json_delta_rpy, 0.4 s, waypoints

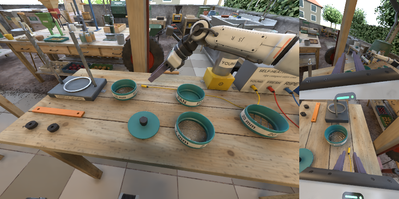R 601 47 933, 13 62 -77, 98 -21 -1, 30. L 425 395 1246, 80 -59 -10, -51 -76 41, 30. Base. Camera 152 10 1216, 71 8 -70, 11 -99 0

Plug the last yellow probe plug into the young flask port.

{"right": {"position": {"x": 7.6, "y": 34.7, "z": -50.6}, "rotation": {"roll": 0.1, "pitch": -0.7, "yaw": -0.2}}, "left": {"position": {"x": -0.4, "y": -0.3, "z": 0.4}}}
